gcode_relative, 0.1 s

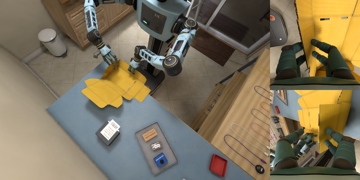R 456 -73 152, -1 68 -73, 1 -73 -68, 56, tips 18 -36 131, 19 36 131, -19 36 131, -19 -36 131. L 370 47 32, 41 0 -91, 91 0 41, 0, tips 19 -4 127, 19 -17 128, -19 -15 129, -19 -3 126. Base. Camera 779 396 963, -31 -23 -93, -66 75 3

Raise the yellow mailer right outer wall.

T1 G91 G1 X0.0 Y-4.0 Z9.2 A-1.9 B0.0 C0.0 S56.1
